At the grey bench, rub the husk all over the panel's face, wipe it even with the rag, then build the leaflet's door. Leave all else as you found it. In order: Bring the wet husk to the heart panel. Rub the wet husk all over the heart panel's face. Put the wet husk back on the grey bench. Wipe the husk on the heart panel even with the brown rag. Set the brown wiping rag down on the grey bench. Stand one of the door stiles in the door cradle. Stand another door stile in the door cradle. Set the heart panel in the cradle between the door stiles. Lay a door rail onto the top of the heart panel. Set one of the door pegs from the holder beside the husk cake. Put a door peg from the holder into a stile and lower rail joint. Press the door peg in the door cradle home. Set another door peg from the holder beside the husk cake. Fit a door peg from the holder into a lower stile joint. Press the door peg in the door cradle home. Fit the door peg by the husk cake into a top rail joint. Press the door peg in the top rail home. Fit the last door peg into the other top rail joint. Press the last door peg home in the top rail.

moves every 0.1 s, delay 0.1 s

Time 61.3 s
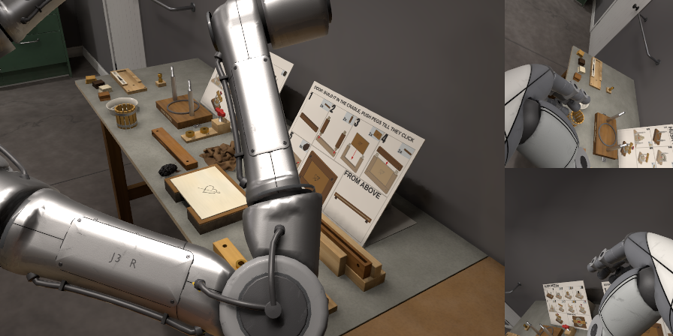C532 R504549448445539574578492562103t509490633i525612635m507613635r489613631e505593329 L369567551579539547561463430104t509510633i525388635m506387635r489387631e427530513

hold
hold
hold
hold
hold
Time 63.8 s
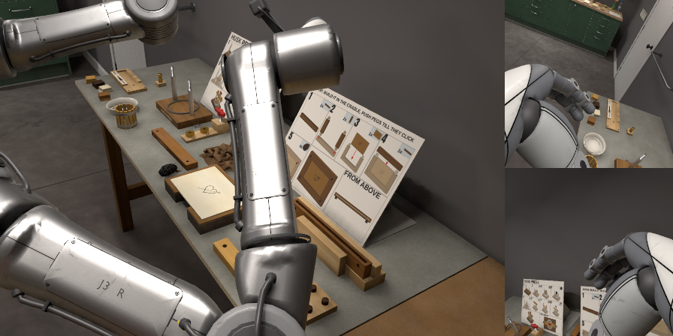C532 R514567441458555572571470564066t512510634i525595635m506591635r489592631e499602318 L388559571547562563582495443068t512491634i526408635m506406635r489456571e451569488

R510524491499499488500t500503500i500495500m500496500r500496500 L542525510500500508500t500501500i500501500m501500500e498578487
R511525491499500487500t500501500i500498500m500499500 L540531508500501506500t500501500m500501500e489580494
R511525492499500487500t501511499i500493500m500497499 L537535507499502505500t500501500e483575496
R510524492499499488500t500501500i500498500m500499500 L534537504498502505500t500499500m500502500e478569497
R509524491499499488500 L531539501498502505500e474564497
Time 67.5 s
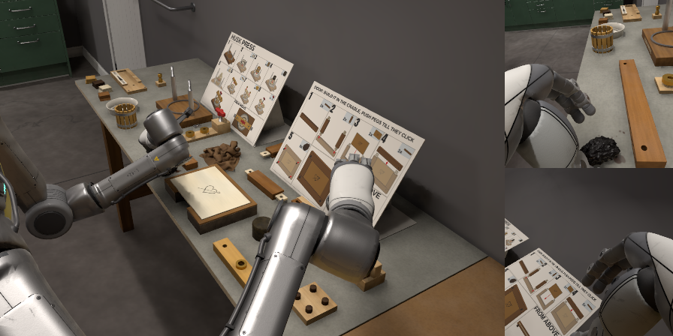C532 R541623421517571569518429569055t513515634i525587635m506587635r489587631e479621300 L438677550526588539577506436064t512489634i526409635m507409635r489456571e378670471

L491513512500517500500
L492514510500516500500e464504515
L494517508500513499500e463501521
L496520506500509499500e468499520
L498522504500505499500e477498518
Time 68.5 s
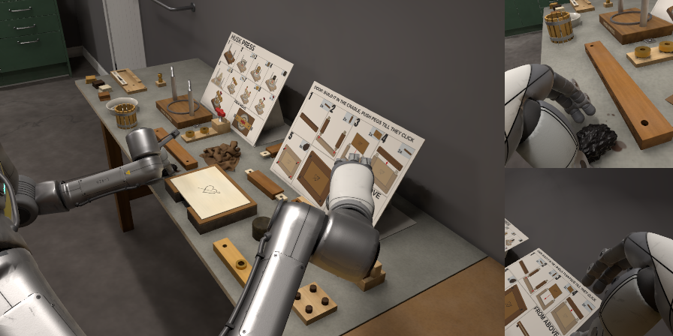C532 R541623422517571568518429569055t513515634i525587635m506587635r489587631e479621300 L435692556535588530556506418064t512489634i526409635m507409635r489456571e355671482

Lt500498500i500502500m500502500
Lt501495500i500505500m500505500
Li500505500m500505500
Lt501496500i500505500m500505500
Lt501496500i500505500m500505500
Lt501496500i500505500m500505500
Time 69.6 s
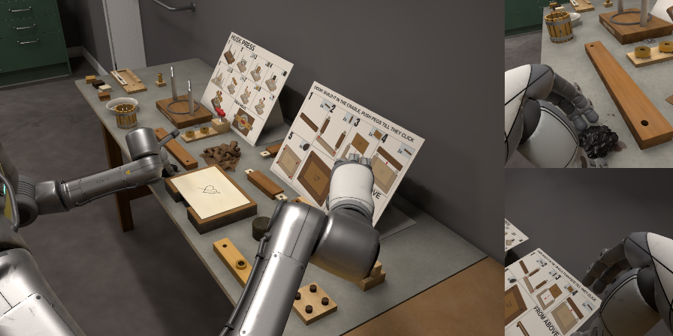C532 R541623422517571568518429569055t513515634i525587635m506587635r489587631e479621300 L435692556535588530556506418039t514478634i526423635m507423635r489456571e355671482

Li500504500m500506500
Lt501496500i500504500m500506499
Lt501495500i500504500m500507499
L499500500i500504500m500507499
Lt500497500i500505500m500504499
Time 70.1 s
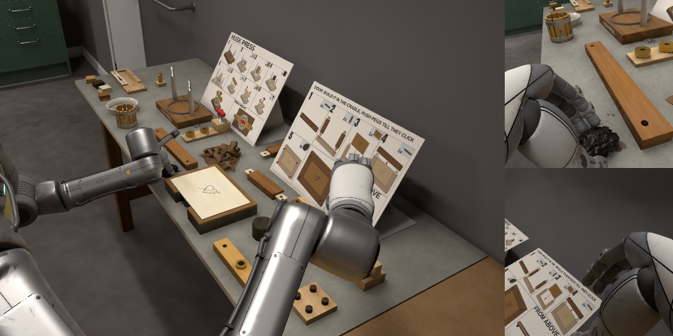C532 R541623422517571568518429569055t513515634i525587635m506587635r489587631e479621300 L435692556535588530556506418033t514476634i526429635m507427636r489456571e355671482

Lt500499500i500505500m500502499
Li500506500
Li500507500
Li499508499
Li499509499
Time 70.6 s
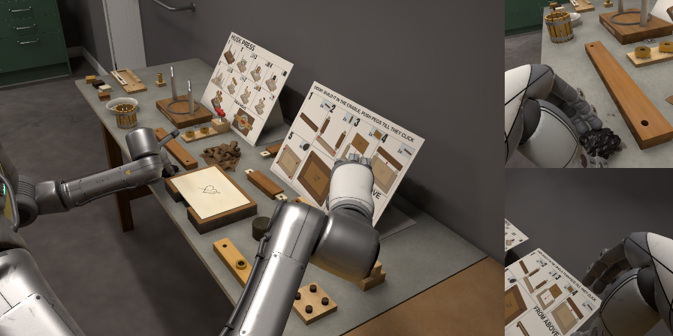C532 R541623422517571568518429569055t513515634i525587635m506587635r489587631e479621300 L435692556535588530556506418032t514478635i527433637m507428636r489456571e355671482

Lt501495499i499505498m500502499
Lt501489498i498507497m500504498r500500499
Lt502484497i498509497m500506498r500500497
Lt502482497i498510497m499507498r500500497
Lt502483497r500500497
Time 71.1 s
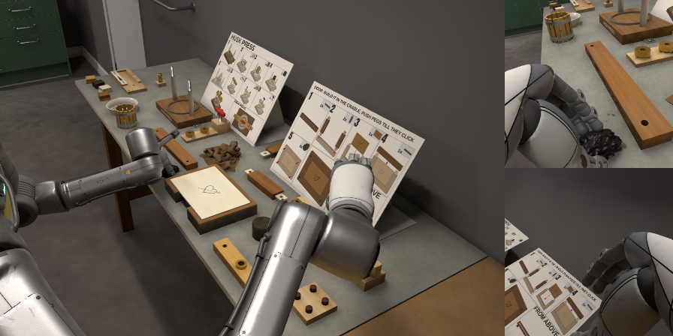C532 R541623422517571568518429569055t513515634i525587635m506587635r489587631e479621300 L435692556535588530556506418027t514476634i526435636m507430635r489456569e355671482

Lt501484497r500500497
Lt501485497i498510497m500507498r500500497
Lt501485497r500499497
L499497500t501485497i498510497r500499497
L499484500t502484496i498510497m500507497r500499497
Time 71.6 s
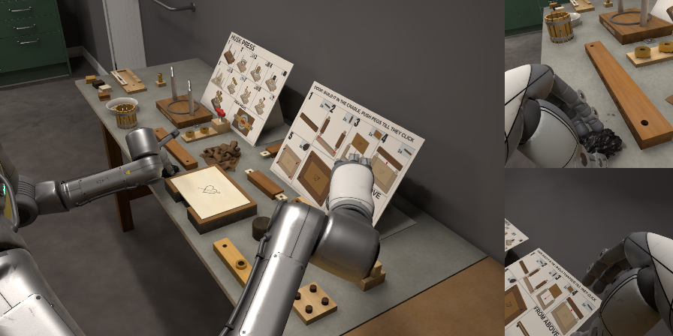C532 R541623422517571568518429569055t513515634i525587635m506587635r489587631e479621300 L435692555535588530556506418025t514474634i527436636m507431635r489456564e355671482

L500470500t502484496i498510497r500499497
L506466499500503499500t501484496m500508497
L514471498500508499500t501485496r500499499e509496513
L526481496501515499500t501485497r500499499e507495517
L537490494501520499500t501485497e506494517
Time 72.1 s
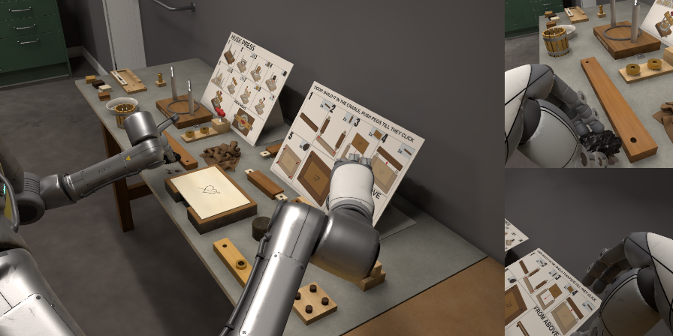C532 R541623422517571569518429569055t513515634i525587635m506587635r489587631e479621300 L440678555539588527549505413022t515473634i527438636m507431635r489454561e359670487

L544495492501524499500t501485497i498509497
L547498491500527498500t501484496
L544502492500525498500t501484496
L537506493500521498500t501484496
L523513496500513498500t501485496e501496510
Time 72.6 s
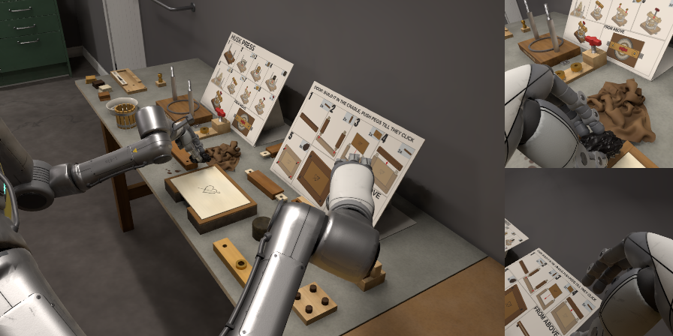C532 R541623422517571568518429569055t513515634i525587635m506587635r489587631e479621300 L464677550548587509508506401021t515473634i527439636m507431635r489453560e363666495

L509517498500506498500t501485496
L501513499t501485496
Lt501485497
Lt501485497
Lt501485497
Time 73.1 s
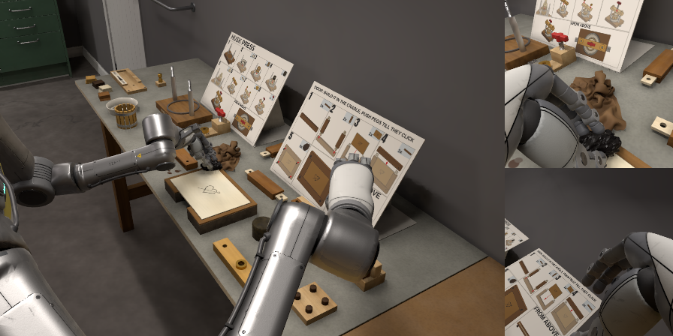C532 R541622422517571569518429569055t513515634i525587635m506587635r489587631e479621300 L469682549550586505499506400020t515472634i527439636m507431635r489453560e362666496

L500501500t502484496i497509497m499509497
L504502493t502482496i497510497
L509502483t502482495
L516502470t502482496m500509497
L522502460t502482495i498511496e522504482
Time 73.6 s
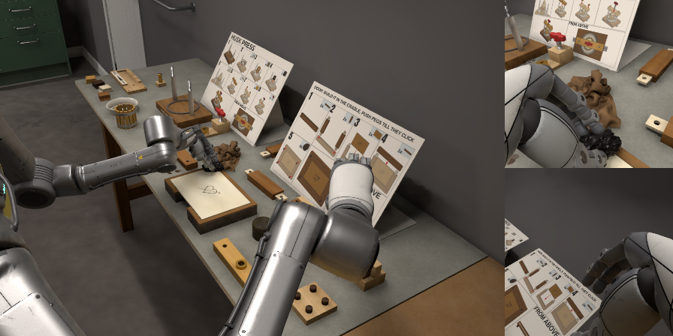C532 R541623422517571568518429569055t513515634i525587635m506587635r489587631e479621300 L472682544550586505500506400019t515471634i526440636m507432635r489453560e366667492

L526502455t502482495m500510496e523502483
L526502454t502482495e522498493
L525502455t502482495e522495502
L525502455t502482495e524494503
L525502455t502483495e526492503
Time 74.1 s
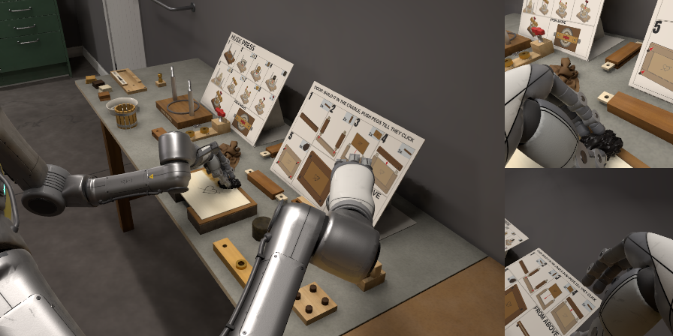C532 R541623422517571568518429569055t513515634i525587635m506587635r489587631e479621300 L486682521550586506500507400018t515470634i527440636m508432635r489453560e377666489

L523502456t502483495e527492501
L514502462t502483496m499510497e519496495
L503502471t502483496e509500491
L490502489t502483495
R498498501 L479502507t502482495i497511496m499511496
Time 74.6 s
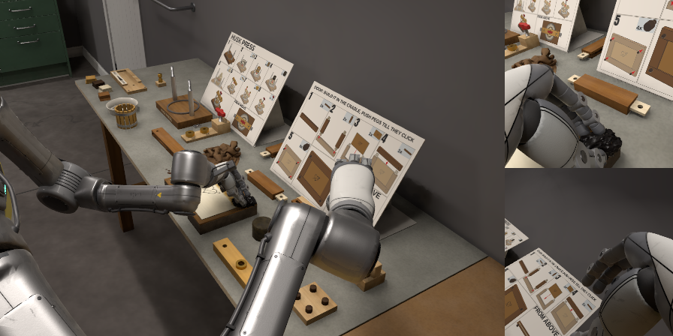C532 R541623422517571569518429569055t513515634i525587635m506587635r489587631e479621300 L493682502550586506500507400017t515470634i527440636m507432636r489454560e383665487

L474502526t502482495
L472502540t502482495e473499523
L472503546t502482495e472496526
L472502547t502482495e472495525
L472502546t502482495e472494523
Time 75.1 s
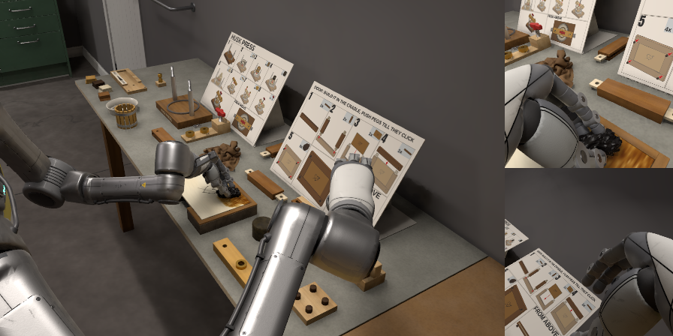C532 R541622422517571569518429569055t513515634i525587635m506587635r489587631e479621300 L480682518550586505499506400016t515470634i527442636m507434636r489454560e368665498

L472503546t502481495e472493522
L472502546t502481495i497509497e472491522
L471502545t502481495e473490521
L472502538t502481495
L474502527t502481495
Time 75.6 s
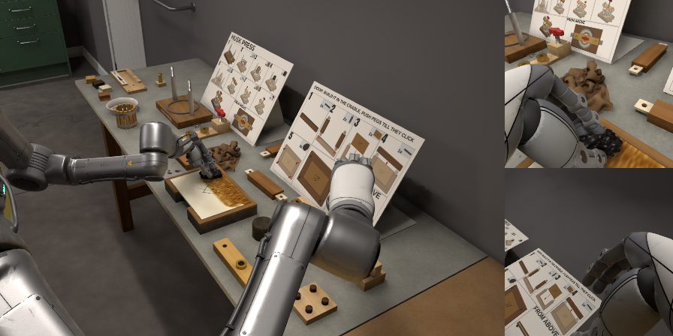C532 R541623422517571569518429569055t513515634i525587635m506587635r489587631e479621300 L466682541550586505499506400016t515470634i526442636m507434636r489454560e353660508

L480502507t502481495i497509497
L489502487t502481495
L504502469t502481495i497510496m499510496e509508488
L518502459500500501500t502481495e523510484
L526503453t501483495e531511479
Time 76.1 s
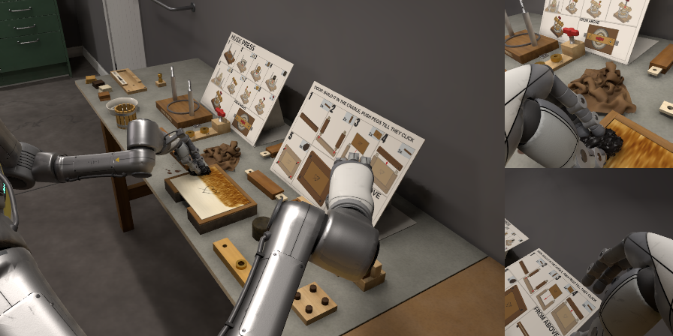C532 R541622422517571568518429569055t513515634i525587635m506587635r489587631e479621301 L461682539550586506500507400014t516465634i526440637m507430637r489453560e352662505

L531503447t501489496i497514495e533510476
L535504441t500494498e535510474
L536505441t499499500e535509473
L537505443t498510504i500500501m506520498r500503511e533507474
L528505460t499506503i500503500m509503498e521503484
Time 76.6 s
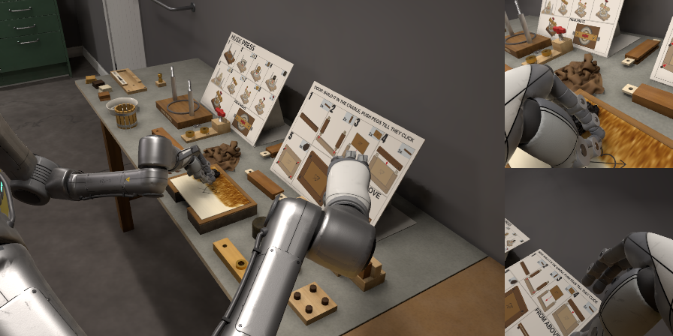C532 R540622423517571568517430569055t513515634i525587635m506587635r489587631e479621301 L471681520548587510503509400024t518455631i525446635m498385637r489453560e365666495

L516505478
Lt500498501
Lr500500501
hold
Lt501496500i500501500
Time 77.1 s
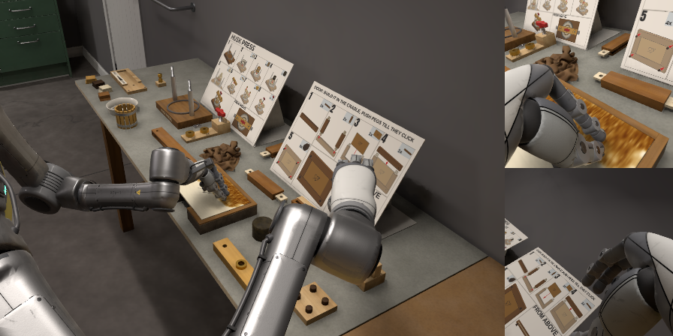C532 R542623421517571569518429568055t513515634i525587635m506587635r489587631e479621300 L480683508549587506500507400026t517460635i525448635m507387635r489457571e371667491

Li500498500
Lt501495499i500497500
Lt500497498i500499499m500502500
Lt501492497i499504499m500505501r500500498
Lt500499500i500501500m500502500r501500500
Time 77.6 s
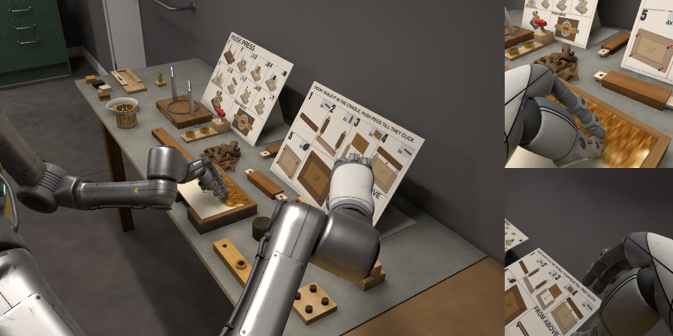C532 R541623422517571568518429569055t513515634i525587635m506587635r489587631e479621300 L479683509549587505499506400023t517456634i526445635m507389635r489457571e370667491

Lm500504500r500500501
Lt500499501m500504500r500500501
Lt500498500m500504500
Lm500504500
Lm500504500
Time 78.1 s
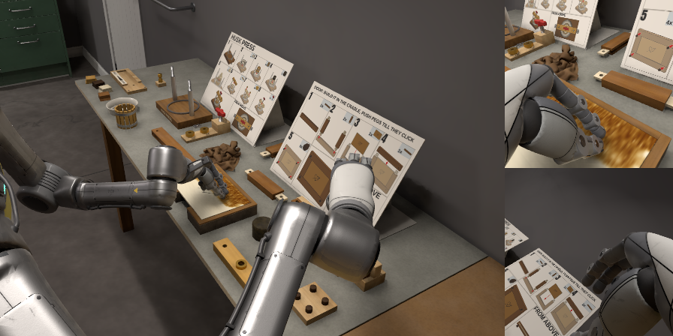C532 R541623422517571568518429569055t513515634i525587635m506587635r489587631e479621300 L479683509549587505499506400019t517455635i526444636m507396636r489457572e370667491

Lm500504500
Lm500505500
Lm500505500
Lm500505500
Lm500505500
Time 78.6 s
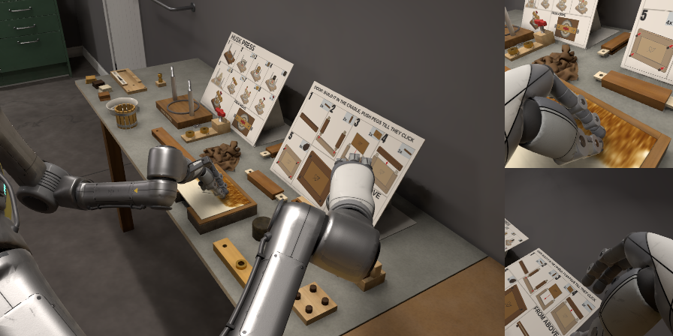C532 R541623422517571569518429569055t513515634i525587635m506587635r489587631e479621300 L479683509550587505499506400016t518455635i526444636m507403636r489457572e370667491

Lm500505500
Lm500505500
Lm500505500
Lm500505500
Lm500505500
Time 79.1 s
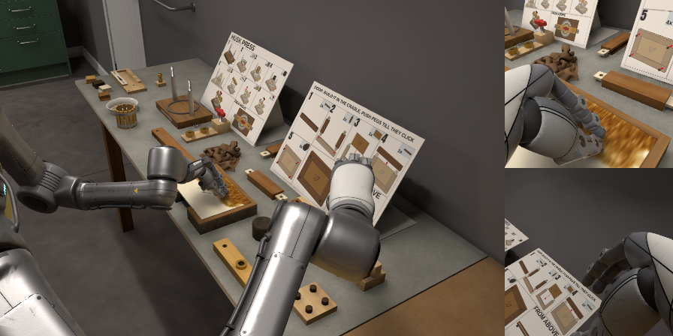C532 R541623422517571569518429569055t513515634i525587635m506587635r489587631e479621300 L479683509550587505499506400012t518455635i526444636m507410636r489457572e370667491

Lm500505500
Lm500506500
Lm500506500
Lm500506500
Lm500506500
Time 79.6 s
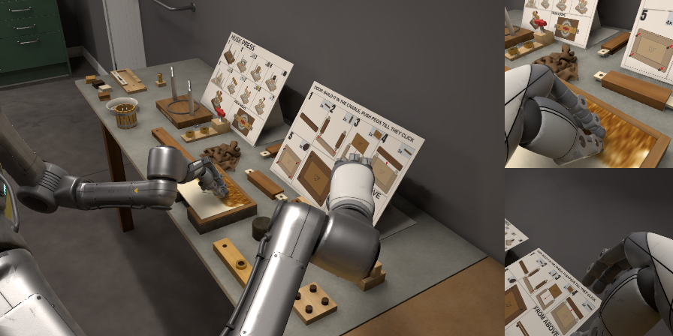C532 R541623422517571569518429569055t513515634i525587635m506587635r489587631e479621300 L479683509550587505499506400007t518455635i526444636m506420636r489457572e370667491

Lt500501500i499499500m500508500
L498490501t499509500i499491500m500512500
L498477501t498512500i500489500m500506500
L493475507500498500500t498513499i500485500m500499499
L483484518500495501500t498512500i500487500m500492500e497498508
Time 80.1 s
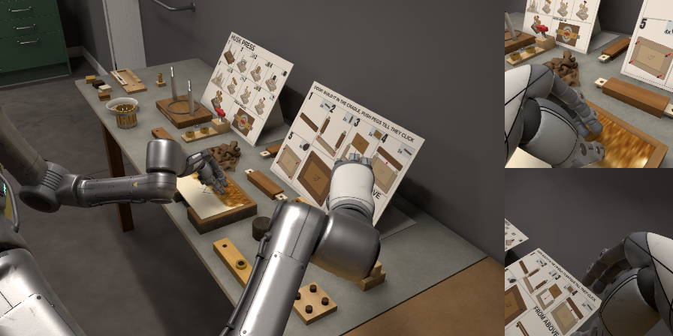C532 R541623422517571569518429569055t513515634i525587635m506587635r489587631e479621300 L478676510550587506500506400019t516466634i526433636m506431635r489457571e372667491

L475492528500492501500t498511500i500488500m500490500e488498510
L470496533500491501500t498511500i500489500m500489500e484499509
L469498535500490501500t498511500i500489500m500490500e483499509
L469499535500490501500t498511500i500489500m500489500e484499509
L469498535500490501500t499508500i500492500e484498508
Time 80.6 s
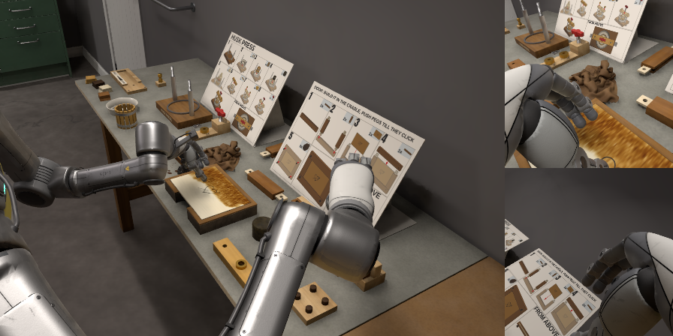C532 R541622422517571569518429569055t513515634i525587635m506587635r489587631e479621300 L463674527547588513517506402054t513484635i526414636m507414635r489457571e363666496

L469498534500490501500e484497508
L469498535500490501500e485497509
L469499535500490501500e486497508
L477499526500493501500e490497506
L490499511e497498503
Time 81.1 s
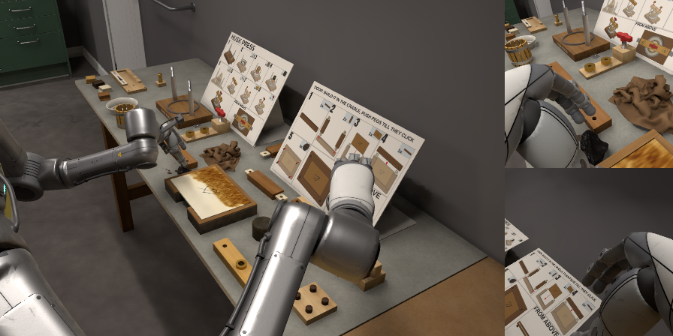C532 R541622422517571568518429569055t513515634i525587635m506587635r489587631e479621300 L448673545543588519532505406063t512488634i526409636m507410635r489457571e354664500

Le502500501
L499499499501499500500
hold
L499500500500500500500t500498500
L499500502500508502500t500497500i500503500m500503500
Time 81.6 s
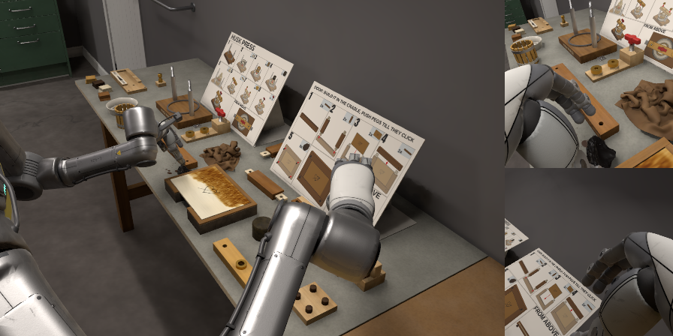C532 R541623422517571569518429569055t513515634i525587635m506587635r489587631e479621300 L447673545542588520533506406062t512488634i526409636m507410635r489457571e354665500

L499501504501520504500t500494500i500501500m500502500
L499501506501527505500t501487499i500505500m500505499r500500497e469483528
L499501506501529505500t500500499i500502500m500501500r500500499e468478532
L500501506501530505500t499504500r500500501e470475532
L500501506501530506500e473472531
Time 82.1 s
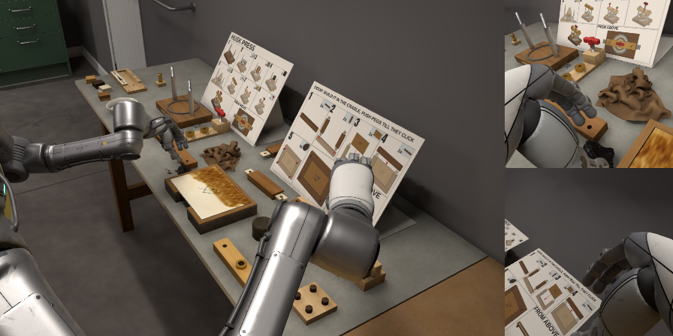C532 R541622422517571569518429569055t513515634i525587635m506587635r489587631e479621300 L447674547539592505493509401051t513481634i526413636m507413635r489457570e343658510

L500500505502530505500r500500501e477469532
L501500505501530505500t500501500
L501501505501530505500
L501500505501530505500
L501500505501530505500
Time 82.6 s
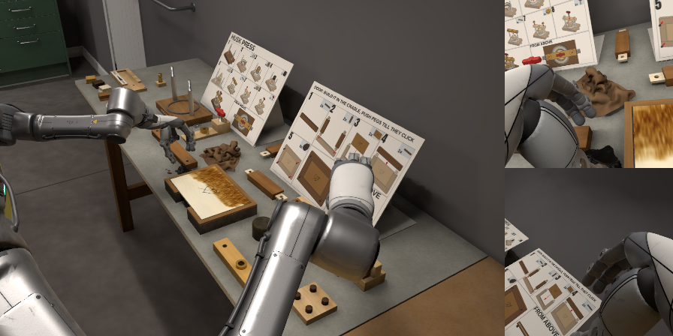C532 R541622422517571568518429569055t513515634i525587635m506587635r489587631e479621300 L448676550525596488436507423056t513485634i526413636m507413635r489457571e330638530

L501500505501530506500
L501502504501529506500
L501502504501528505500
L500508503500521503500
L500515502500512502500
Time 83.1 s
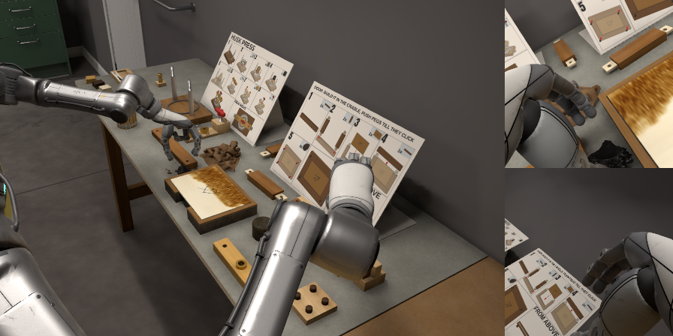C532 R541622422517571568518429569055t513515634i525587635m506587635r489587631e479621300 L449678552509598483408501461056t513486634i526413636m507413635r489457571e332620543

L499521500500505501500
L499522500500502500500
L499522499
L499521499
L499515499
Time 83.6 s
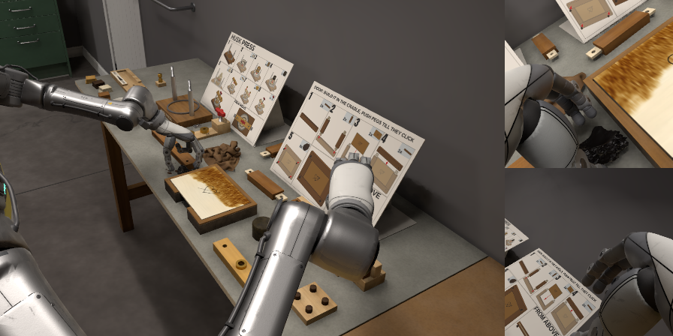C532 R541622422517571568518429569055t513515634i525587635m506587635r489587631e479621300 L448691552506598482405500468056t513486634i526413636m507413635r489457571e335623542

hold
hold
hold
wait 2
L501498499
hold
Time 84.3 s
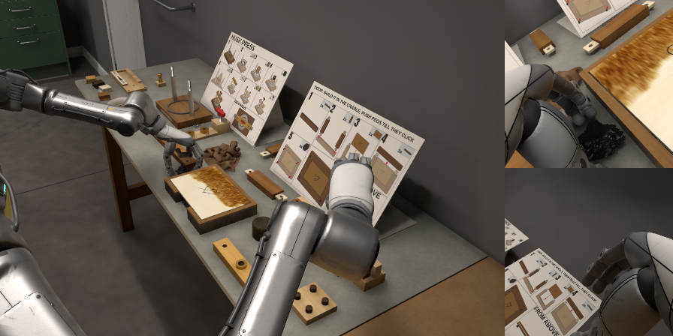C532 R541622422517571568518429569055t513515634i525587635m506587635r489587631e479621300 L448692552506598482405500468056t513486634i526413636m507413635r489457571e336624541

L500499499
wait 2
Lt500498500i500502500m500502500
Lt501495500i500505500m500505500
Li500505500m500505500
Lt501495500i500506500m500505500
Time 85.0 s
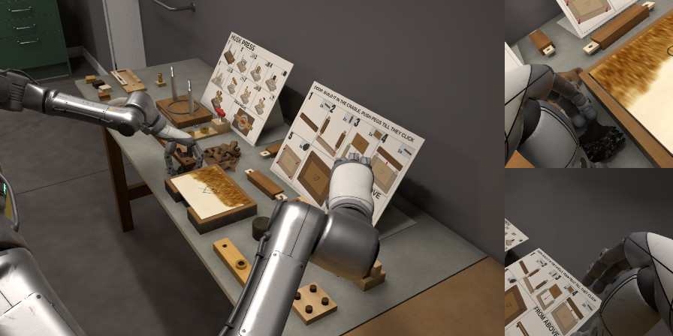C532 R541622422517571568518429569055t513515634i525587635m506587635r489587631e479621300 L449692552506598482405500468050t513482634i526416636m506416635r489457571e336624541

Lt501496500i500506500m500505500
Lt501496500i500506500m500505500
Lt501496500i500506500m500505500
Lt501496500i500506500m500505500
Lt501495500i500506500m500505500
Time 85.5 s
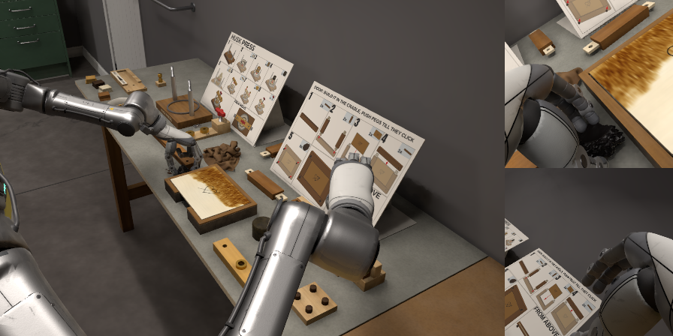C532 R541622422517571568518429569055t513515634i525587635m506587635r489587631e479621300 L449692552506598482405500468036t514477634i526426636m506425636r489457571e336624541

Li500507500m500505500
Lt501494500i500508500m500506500
Lt500497499i499509499m500506499
Li499506498m500507499
Lm500507499
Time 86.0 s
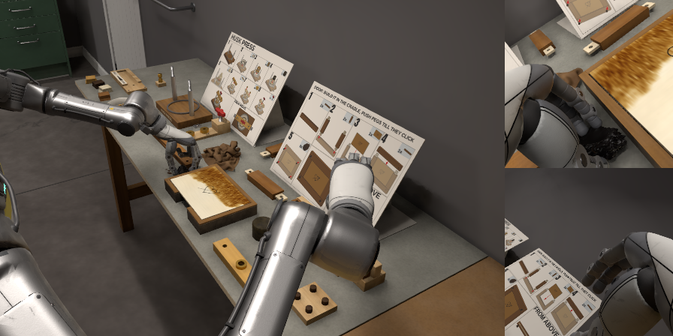C532 R541622422517571568518429569055t513515634i525587635m506587635r489587631e479621300 L449692552506598482405500468032t514479635i526431636m506430636r489457571e336624542

Lt501496499m500506499
Li500502499m500507499
Lt501493499m500503498
Lt501488499i499504499m500504498r500500498
Lt502483498i498507499m500506497r500500497
Lt502483497i498507498m500508497r500500497
Lt502483497i499508498r500500497
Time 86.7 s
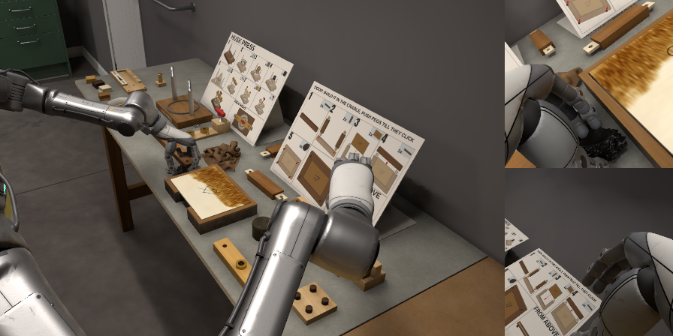C532 R541622422517571568518429569055t513515634i525587635m506587635r489587631e479621300 L449692552506598482405500468029t514478635i526433636m507433636r489457569e336624541

Lt502483497m500509497r500500497
Lt501484497r500500497
Lt502484497i499508498r500500497
Lt502483497r500499497
L499497499t502483497r500499497
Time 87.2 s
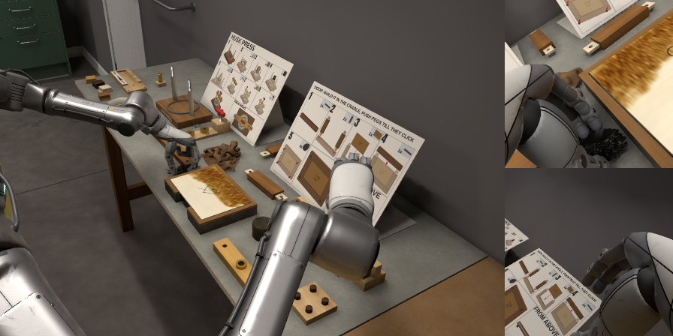C532 R541622422517571568518429569055t513515634i525587635m506587635r489587631e479621300 L449692552506598482405500468027t514477634i526434636m507434636r489456564e336624542

L499488499t502483497m499509497r500499497
L499478499t502483497i498508498r500499498
L500473499t502483497r500499499
L500475498500498500500t502483496i498509497m499510496r500498499
L501480496500495500500t502483496
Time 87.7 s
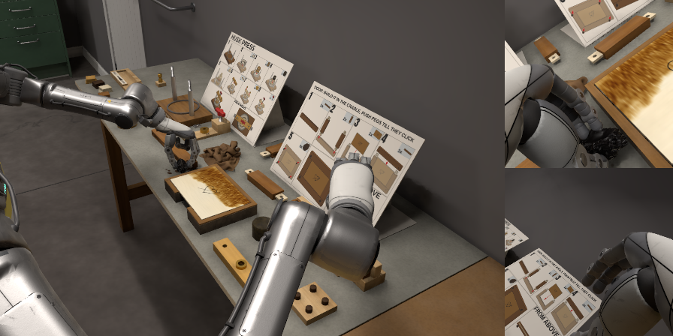C532 R541622422517571568518429569055t513515634i525587635m506587635r489587631e479621300 L449683552506598482405500467025t514475635i526435636m507434636r489454561e334619544

L502485493500493500500t502483496
L504491489500489500500t502483496
L505496486500486500500t502483496
L506498485500484500500t502483496
L506500484500484500500t502483496e511524487
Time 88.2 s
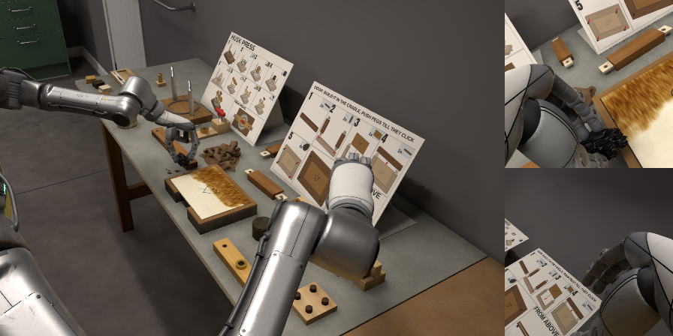C532 R541622422517571568518429569055t513515634i525587635m506587635r489587631e479621300 L451678547510598483414500450023t514475635i526436635m506435636r489453560e335627540

L506500484500483500500t502483497e514524487
L506500484500483500500t502483497
L506500484501483500500t502483497
L507500483501483500500t502483496i499509498m500510497
L507501483500483501500t502483496
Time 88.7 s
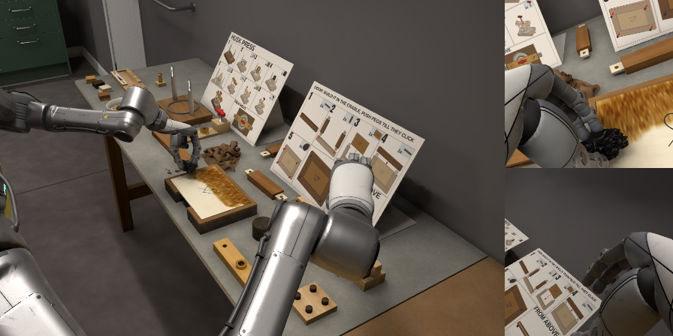C532 R541622422517571568518429569055t513515634i525587635m506587635r489587631e479621300 L455678539515598487434500425023t514474635i526436635m506436636r489453560e343640531

L506500485500485501500t502482496m500510496
L503500491500491500500t502482496i498509497m499511496
Lt502482496i498509497
Lt502482496
Lt502482495i498509497
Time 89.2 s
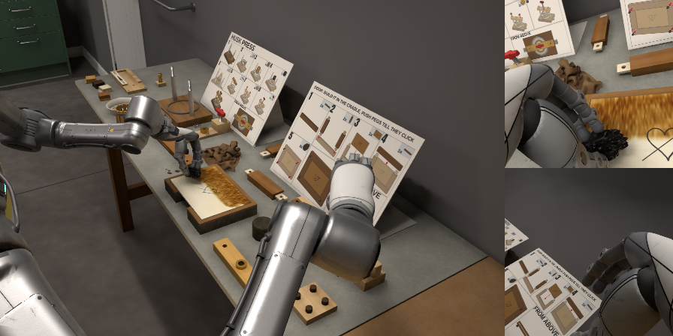C532 R541623422517571568518429569055t513515634i525587635m506587635r489587631e479621300 L457678534517598490449500414021t514474635i526437636m506437637r489453560e348646527

L499499500t502481495m500510495
Lt502482496
Lt502482496
L500502502t502482496
L503507505t502482496
L505509504t502482496
